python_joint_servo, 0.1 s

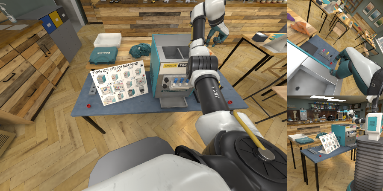R joints 77 32 41 -29 -103 64, 507 -636 1161, 3 -2 -100, -23 -97 2, 15, tips 15 26 125, 16 67 126, 6 43 75, -10 40 67, -22 39 59. Torso joints 358. Base. Head -20 52. Camera 77 -30 1450, 56 -21 -80, -34 -94 1
arm.servo_j([1.350, 0.553, 0.708, -0.506, -1.793, 1.112])
arm.gripper.move(0.015)
arm.move_thumb(0.015, 0.026, 0.125)
arm.move_index(0.016, 0.067, 0.126)
arm.move_middle(0.006, 0.043, 0.075)
arm.move_ring(-0.010, 0.040, 0.067)
arm.move_little(-0.022, 0.039, 0.059)
torso.move(0.358)
base.move(0.000, 0.000, 0.000)
head.move(-0.349, 0.902)

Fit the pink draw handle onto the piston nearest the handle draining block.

arm.servo_j([1.349, 0.553, 0.710, -0.506, -1.794, 1.112])
arm.gripper.move(0.014)
arm.move_thumb(0.015, 0.027, 0.125)
arm.move_index(0.015, 0.067, 0.126)
base.move(-0.011, -0.043, 0.042)
